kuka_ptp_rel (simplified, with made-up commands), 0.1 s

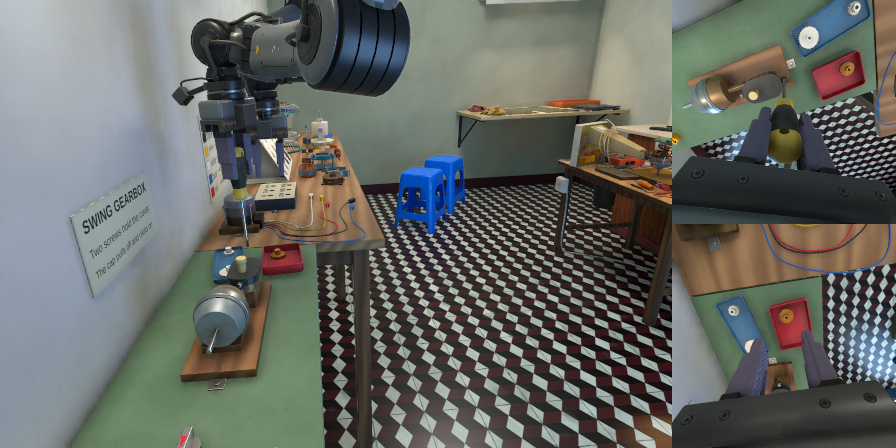R joints 31 47 -75 111 -70 -45 44, 271 -205 208, 0 0 -100, -100 -9 0, 40. L joints 8 6 -63 100 51 -103 166, 298 -18 252, -1 0 -100, -46 -89 0, 30. Torso joints 729. Base. Camera 120 704 409, 1 -94 -35, -100 1 -4

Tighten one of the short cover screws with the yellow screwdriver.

L: GRIP(0.3)
